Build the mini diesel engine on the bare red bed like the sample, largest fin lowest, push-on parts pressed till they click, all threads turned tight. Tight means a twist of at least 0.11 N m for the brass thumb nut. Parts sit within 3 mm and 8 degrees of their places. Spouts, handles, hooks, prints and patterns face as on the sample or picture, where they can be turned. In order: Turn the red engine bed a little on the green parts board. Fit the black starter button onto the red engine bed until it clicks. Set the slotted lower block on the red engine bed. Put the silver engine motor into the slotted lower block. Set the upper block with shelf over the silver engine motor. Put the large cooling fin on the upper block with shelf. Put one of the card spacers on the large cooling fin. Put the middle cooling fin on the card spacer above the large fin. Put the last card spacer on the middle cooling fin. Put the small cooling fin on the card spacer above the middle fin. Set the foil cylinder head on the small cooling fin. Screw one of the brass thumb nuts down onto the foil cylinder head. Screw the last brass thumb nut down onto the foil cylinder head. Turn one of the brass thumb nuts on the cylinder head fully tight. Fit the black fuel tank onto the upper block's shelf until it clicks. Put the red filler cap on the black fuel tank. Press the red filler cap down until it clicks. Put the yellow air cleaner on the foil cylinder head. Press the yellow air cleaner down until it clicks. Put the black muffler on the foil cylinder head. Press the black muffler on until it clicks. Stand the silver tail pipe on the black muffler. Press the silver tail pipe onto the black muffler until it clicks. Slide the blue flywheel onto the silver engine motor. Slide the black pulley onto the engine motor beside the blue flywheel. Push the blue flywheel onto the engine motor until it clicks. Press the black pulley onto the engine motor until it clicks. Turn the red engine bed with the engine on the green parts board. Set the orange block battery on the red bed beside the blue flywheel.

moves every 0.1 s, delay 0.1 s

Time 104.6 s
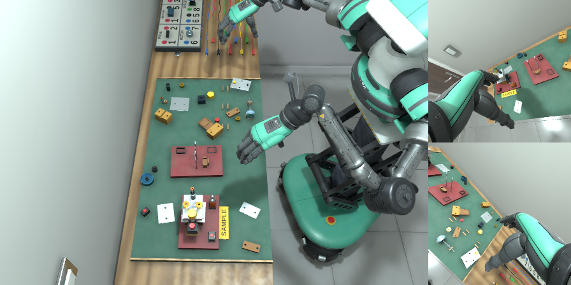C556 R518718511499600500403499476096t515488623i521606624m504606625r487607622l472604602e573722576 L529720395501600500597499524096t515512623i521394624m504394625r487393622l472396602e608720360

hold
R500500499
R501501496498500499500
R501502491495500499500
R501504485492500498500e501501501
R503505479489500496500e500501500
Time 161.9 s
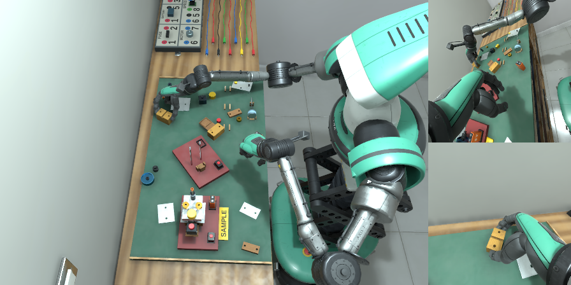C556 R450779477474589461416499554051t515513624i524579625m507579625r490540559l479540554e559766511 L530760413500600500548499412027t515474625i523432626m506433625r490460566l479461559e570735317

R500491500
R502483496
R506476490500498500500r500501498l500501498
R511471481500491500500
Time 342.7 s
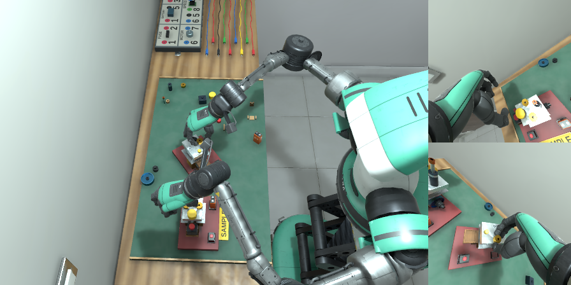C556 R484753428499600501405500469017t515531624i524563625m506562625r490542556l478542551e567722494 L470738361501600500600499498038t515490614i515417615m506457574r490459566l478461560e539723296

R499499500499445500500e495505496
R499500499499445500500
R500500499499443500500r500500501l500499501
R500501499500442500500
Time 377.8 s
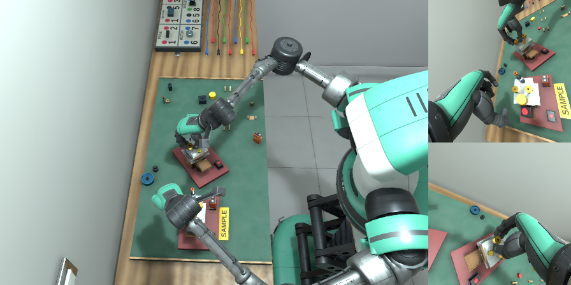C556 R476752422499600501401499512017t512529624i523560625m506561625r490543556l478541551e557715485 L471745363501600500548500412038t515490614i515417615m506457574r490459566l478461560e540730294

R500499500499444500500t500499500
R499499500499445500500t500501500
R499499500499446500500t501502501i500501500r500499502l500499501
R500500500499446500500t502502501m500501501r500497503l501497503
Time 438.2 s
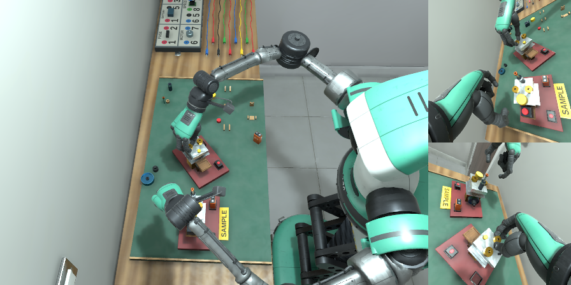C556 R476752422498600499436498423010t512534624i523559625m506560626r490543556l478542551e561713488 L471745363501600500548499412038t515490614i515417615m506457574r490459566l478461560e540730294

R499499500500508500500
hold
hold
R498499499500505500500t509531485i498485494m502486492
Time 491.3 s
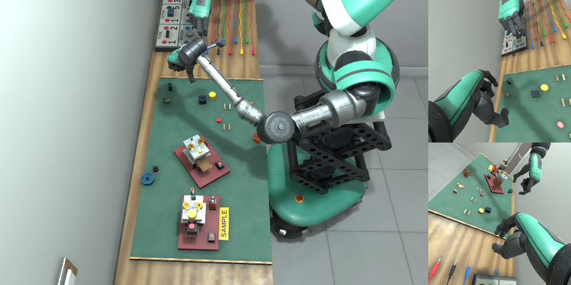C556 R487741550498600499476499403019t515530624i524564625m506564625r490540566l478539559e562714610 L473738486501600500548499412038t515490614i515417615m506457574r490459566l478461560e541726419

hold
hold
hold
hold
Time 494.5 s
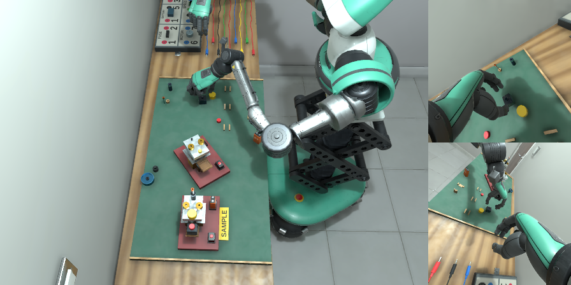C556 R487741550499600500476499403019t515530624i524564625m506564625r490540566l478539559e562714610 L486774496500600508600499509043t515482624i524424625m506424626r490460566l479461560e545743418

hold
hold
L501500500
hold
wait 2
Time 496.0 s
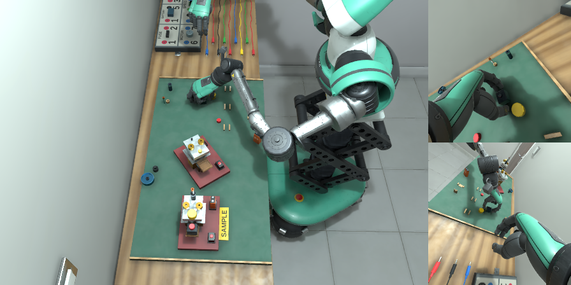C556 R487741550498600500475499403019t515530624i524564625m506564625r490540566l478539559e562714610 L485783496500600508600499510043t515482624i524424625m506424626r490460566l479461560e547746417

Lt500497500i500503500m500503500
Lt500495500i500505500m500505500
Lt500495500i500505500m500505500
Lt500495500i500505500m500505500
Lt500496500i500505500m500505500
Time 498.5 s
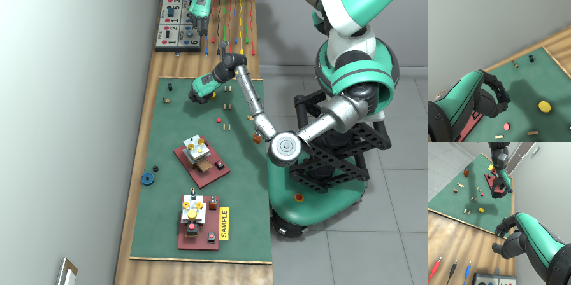C556 R487741550498600499476499403019t515530624i524564625m506564625r490540566l478539559e562714610 L487762476499600508598500520024t515473624i524434625m507434625r490457556l478459551e551738405

L504472444500490500500e521484470
L504474443499489500500e523485471
L504475442499489499500
L504477441500489499500
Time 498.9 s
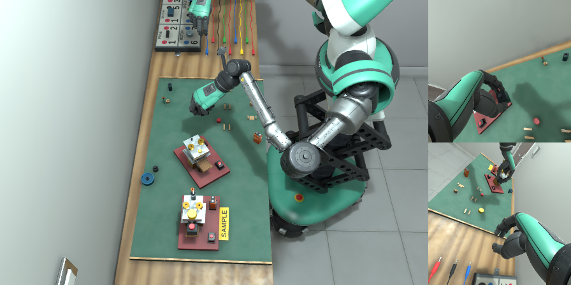C556 R487741550498600499475499403019t515530624i524564625m506564625r490540566l478539559e562714610 L488751452498600508594500535024t515473624i524434625m507434625r490457556l478459551e560732392

L504480441500489500500
L504485442500490500500
L504489445499491500500
L503497450500492500500
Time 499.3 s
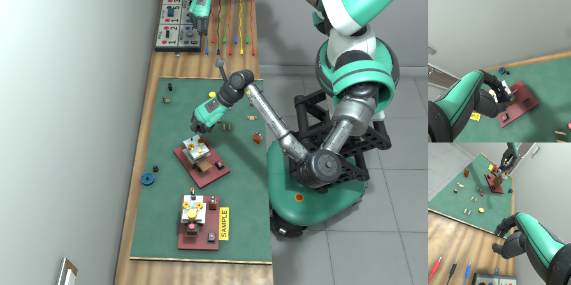C556 R487741550499600499475499403019t515530624i524564625m506564625r490540566l478539559e562714610 L490744429497600508588499548024t515473624i524434625m507434625r490457556l478459551e572728383

L503504457500493500500
L502514465500495500500
L502521472499497500500
L501529481
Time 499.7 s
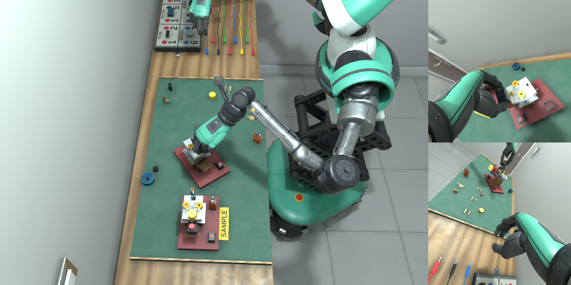C556 R487741550498600499475499403019t515530624i524564625m506564625r490540566l478539559e562714610 L491749413496600507584499554024t515473624i524434625m507434625r490457556l478459551e582727378

L501533489t504471489
L500530495500500500500
L500522499
L500512500
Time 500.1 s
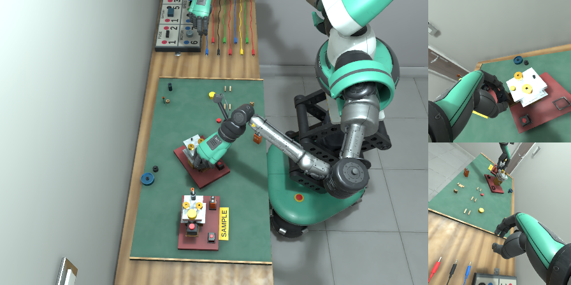C556 R487741550498600500475499403019t515530624i524564625m506564625r490540566l478539559e562714610 L491761410496600507584499554024t516473624i524434625m507434625r490457556l478459551e586728377

hold
hold
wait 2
L498501503507500498500
L495504505514500496500e499498500
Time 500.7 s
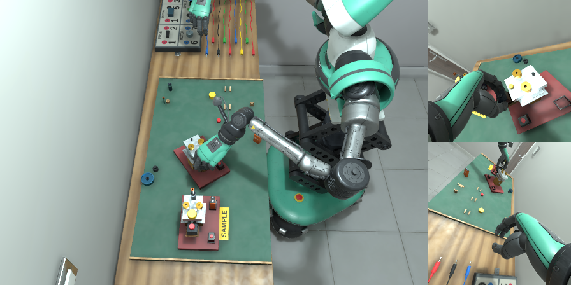C556 R487741550498600500475499403019t515530624i524564625m506564625r490540566l478539559e562714610 L491762410496600507584499554024t516473624i524434625m507434625r490457556l478459551e586728377

L496505503515500496500
L498504499511500497500
L500502498506500498500t502472490
L500501499
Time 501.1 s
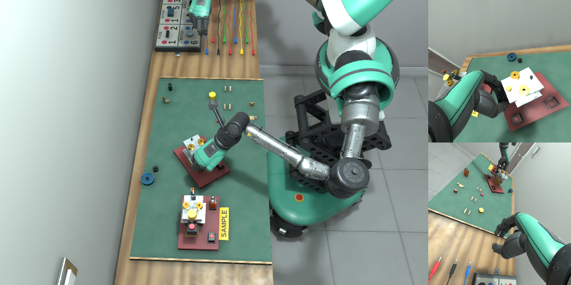C556 R487741550498600500476499403019t515530624i524564625m506564625r490540566l478539559e562714610 L490764412502597525583485553024t516473624i524434625m507434625r490457556l478459551e586728377

L500500499501500500500
L499500498
L499500496
L499500496
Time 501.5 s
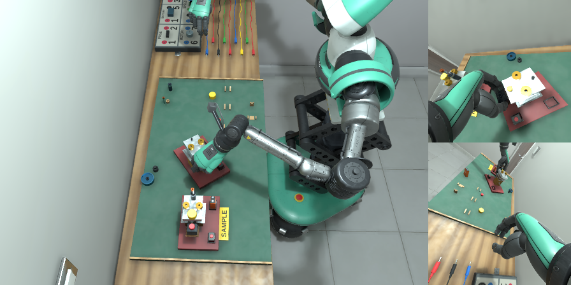C556 R487741550498600500475499403019t515530624i524564625m506564625r490540566l478539559e562714610 L489764411502596527583484553024t516473624i524434625m507434625r490457556l478459551e587728377

L500500497499500500500
L500500499497500501500
L500500500494500502500
L501500501492500502500
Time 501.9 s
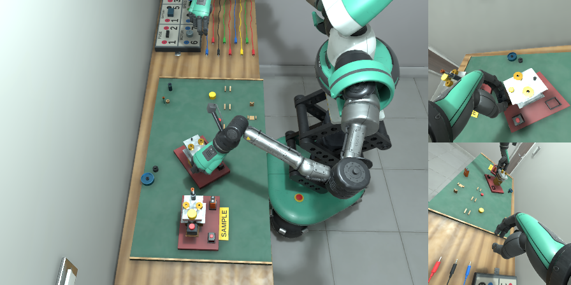C556 R487741550498600499475499403019t515530624i524564625m506564625r490540566l478539559e562714610 L489764411501597525584486553024t516473624i524434625m507434626r490457556l478459551e586728377

L501500502491500502500
L501500502490500503500
L501500502491500503500
L501500502493500502500
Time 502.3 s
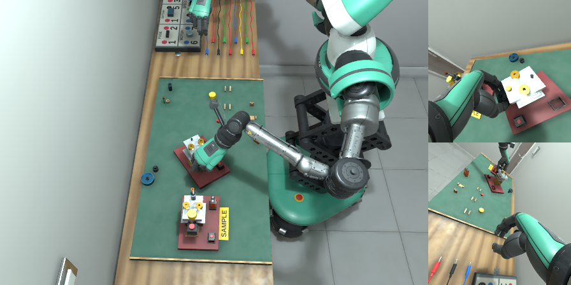C556 R487741550499600500475499403019t515530624i524564625m506564625r490540566l478539559e562714610 L489764411498599512584495554024t516473624i524434625m507434626r490457556l478459551e585729377

L501500501496500501500
L501501501498500501500
L501501501
hold
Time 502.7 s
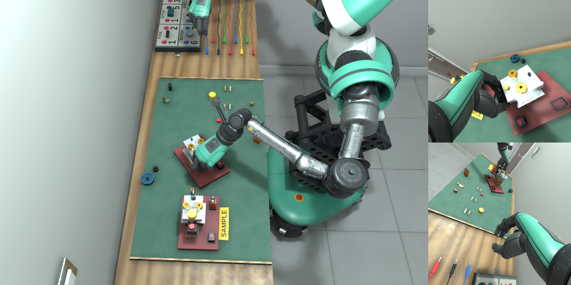C556 R487741550498600500476499403019t515530624i524564625m506564625r490540566l478539559e562714610 L490765412496600507584500554024t516473624i524434625m507434626r490457556l478459551e585729377

hold
hold
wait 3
L501500499t504458480i497522491m498522489
Lt507447468i496529487m498528484
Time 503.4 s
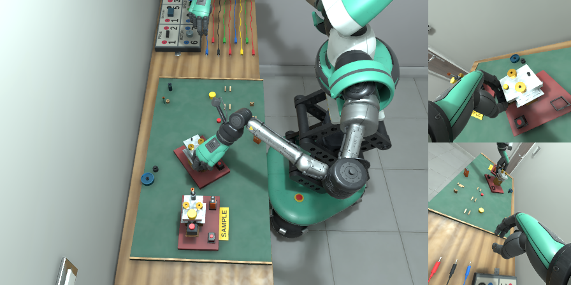C556 R487741550498600500475499403019t515530624i524564625m506564625r490540566l478539559e562714610 L490765412496600507584500554024t516473624i524434625m505434626r490457556l478459551e585729377

Lt507446467i495530487
L501500499t508446466i496531486m501529484
Lm499529484
hold
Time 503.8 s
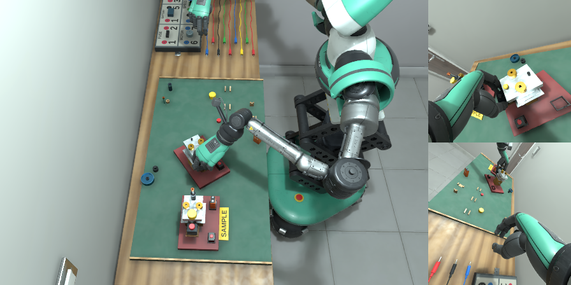C556 R487741550498600500475499403019t515530624i524564625m506564625r490540566l478539559e562714610 L490765412496600507584500554023t516473624i525435625m506435625r490457556l478459551e585729377

hold
L500501499
L500503499500500499500
L501504499
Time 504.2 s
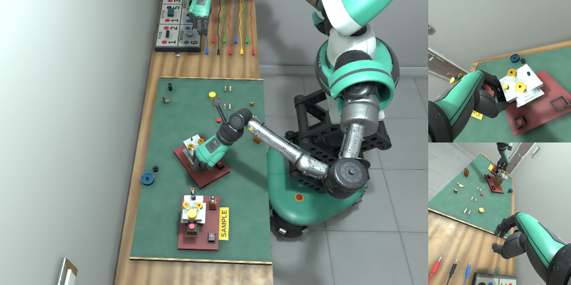C556 R487741550498600499475499403019t515530624i524564625m506564625r490540566l478539559e562714610 L490765412496600507584499554023t516473624i524435625m506435625r490457556l478459551e585729377

L501505499
L501507499500500499500
L501508498500500498500
L501510498
L500511498
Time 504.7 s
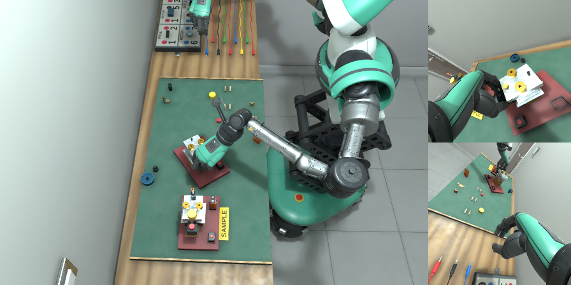C556 R487741550498600499475499403019t515530624i524564625m506564625r490540566l478539559e562714610 L490765412497600507584499554023t516473624i524435625m506435625r490457556l478459551e585729377

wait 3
L501512498
L501514498500500497500
L501515498
L501516498
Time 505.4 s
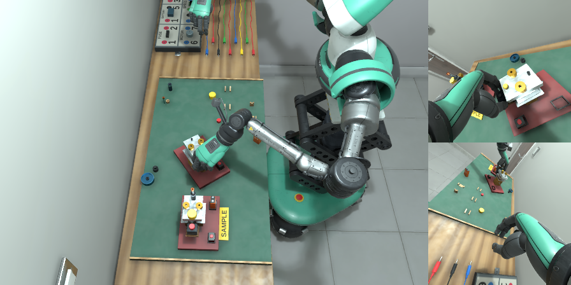C556 R487741551498600499475499403019t515530624i524564625m506564625r490540566l478539559e562714610 L490765412497600507584499554023t516473624i524435625m506435625r490457556l478459551e585729377

L501518498
L501519498
hold
hold
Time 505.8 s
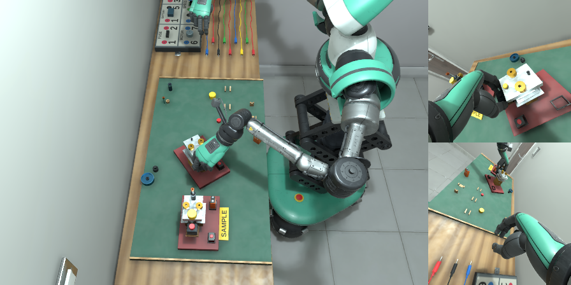C556 R487741551498600499475499403019t515530624i524564625m506564625r490540566l478539559e562714610 L490766412497600507584499554023t517473624i525435625m506435625r490457556l478459551e585729377

L501516498
L501513498
L501510498500499498500
L501508499500499499500
L501505499
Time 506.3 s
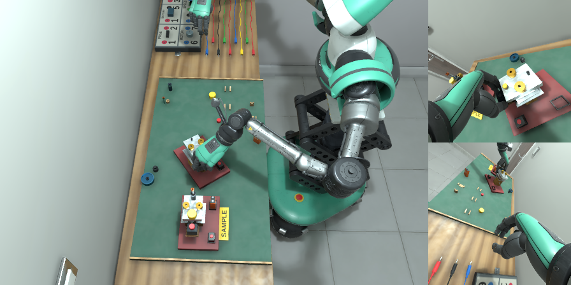C556 R487741550498600499475499403019t515530624i524564625m506564625r490540566l478539559e562714610 L490765412497600507584499554023t516473624i525435625m506435625r490457556l478459551e585729377

L501503499500500500500
L500500499
L501498499
hold
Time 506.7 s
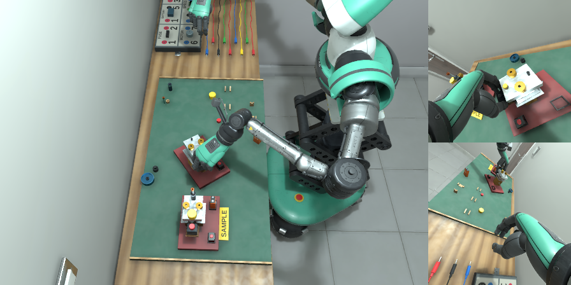C556 R487741550498600499476499403019t515530624i524564625m506564625r490540566l478539559e562714610 L490765412497600507584499554023t516473624i525435625m506435625r490457556l478459551e585729377

hold
hold
L501499500
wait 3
Lt506451474i495526489m499525487
Lt502477493i498511497m500511496
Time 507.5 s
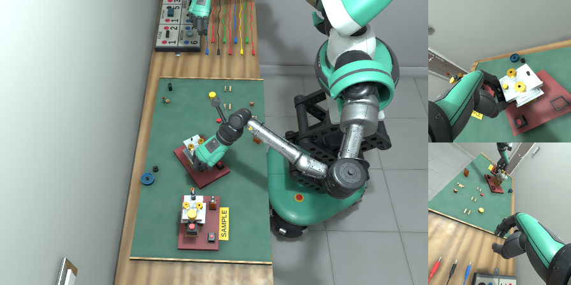C556 R487741550499600500475499403019t515530624i524564625m506564625r490540566l478539559e562714610 L490765412497600507584499554023t516473624i522434625m505435625r490457556l478459551e585729377

L501498498t501500500i501500500m501500500
Lt502501500i505499500m501499500
Lt500501500i502498500m500499500
Lt499501500i502498500m500498500
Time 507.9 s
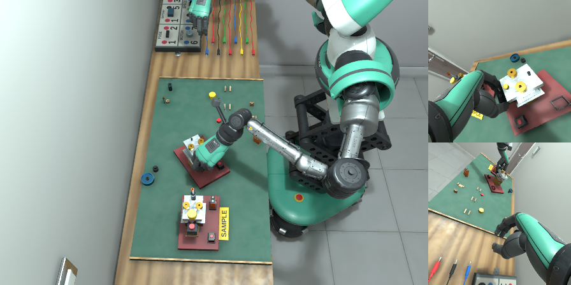C556 R487741550498600500476499403019t515530624i524564625m506564625r490540566l478539559e562714610 L490765412497600507584499554028t517476625i523432625m506433626r490457556l478459551e585729377

Lt499503499i501496500m500496499
Lt499507499i500493500m500492499r500501502l501502503
Lt499505500i500496500m500495500r500502506l500502505
Lt499502500i500499500m500498500r500502504l500501504
